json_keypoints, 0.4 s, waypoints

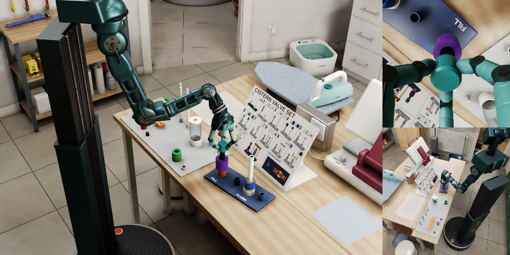R 473 80 175, 2 -2 -100, -88 48 -3, 30, tips 0 -24 151, 20 12 150, -20 11 150. Base. Camera 620 -1556 1431, -14 80 -58, 99 16 -1
{"arm": {"points": [470.3, 82.2, 295.3, 494.6, 68.3, 176.0, 450.9, 92.1, 174.7], "thumb": [0.0, -23.5, 150.8], "index": [20.1, 11.6, 150.1], "middle": [-19.8, 11.5, 150.3]}, "base": [0.0, 0.0, 0.000]}

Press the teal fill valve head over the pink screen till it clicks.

{"arm": {"points": [471.7, 83.3, 278.3, 487.6, 72.8, 158.5, 457.1, 89.5, 158.1], "thumb": [0.0, 4.6, 134.7], "index": [-14.5, -8.6, 125.2], "middle": [14.8, -8.7, 125.3]}}
